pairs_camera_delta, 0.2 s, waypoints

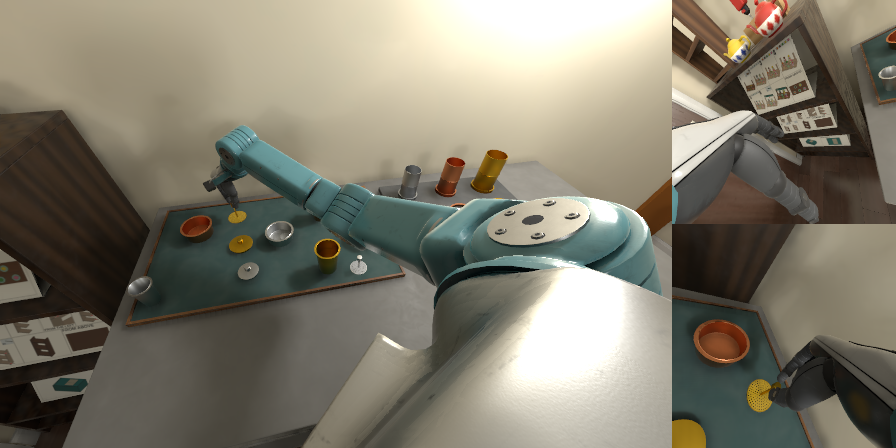R -282 -60 713, 0 71 71, -73 -48 49, 4, tips 15 34 125, 15 63 125, 6 44 74. L -500 232 212, 0 71 71, 79 44 -44, 96, tips 15 12 123, 21 -106 124, 4 -106 125. Base. Head -52 45. Camera 1328, 0 -71 -71

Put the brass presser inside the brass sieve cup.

R: position x=+0 y=+1 z=+1 grip=-4 thumb thumb_x=+0 thumb_y=+7 thumb_z=-2 index index_x=+1 index_y=-7 index_z=-1 middle middle_x=+0 middle_y=-1 middle_z=-1 | base forward=+0 left=+0 turn_left=+0.0 | head pan=+0.8 tilt=-0.3
